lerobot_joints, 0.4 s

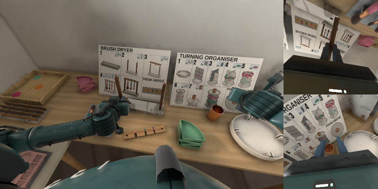R joints 35 58 -44 124 13 -85 -105, 513 -329 212, 75 -33 -57, -41 -91 -2, 37. L joints 30 46 -65 128 -16 -79 83, 472 174 149, 89 7 -45, -11 99 -7, 13. Torso joints 427. Base. Head 10 46. Camera 109 13 576, 69 12 -72, 17 -99 0
{"right_j1.pos": 34.6, "right_j2.pos": 57.8, "right_j3.pos": -43.9, "right_j4.pos": 124.0, "right_j5.pos": 12.7, "right_j6.pos": -85.0, "right_j7.pos": -105.4, "right_grip.pos": 34, "left_j1.pos": 29.9, "left_j2.pos": 45.6, "left_j3.pos": -64.8, "left_j4.pos": 127.7, "left_j5.pos": -15.6, "left_j6.pos": -78.9, "left_j7.pos": 82.8, "left_grip.pos": 12, "t1.pos": 426.8, "forward.pos": 0.0, "left.pos": 0.0, "turn_left.pos": 0.0, "pan.pos": 9.6, "tilt.pos": 45.8}

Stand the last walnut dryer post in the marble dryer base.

{"right_j1.pos": 34.7, "right_j2.pos": 57.8, "right_j3.pos": -43.8, "right_j4.pos": 124.1, "right_j5.pos": 13.0, "right_j6.pos": -85.2, "right_j7.pos": -105.5, "right_grip.pos": 34, "left_j1.pos": 24.4, "left_j2.pos": 48.2, "left_j3.pos": -67.7, "left_j4.pos": 120.6, "left_j5.pos": -39.5, "left_j6.pos": -59.9, "left_j7.pos": 99.0, "left_grip.pos": 0, "t1.pos": 425.3, "forward.pos": 0.0, "left.pos": 0.0, "turn_left.pos": 0.0, "pan.pos": 9.4, "tilt.pos": 45.7}
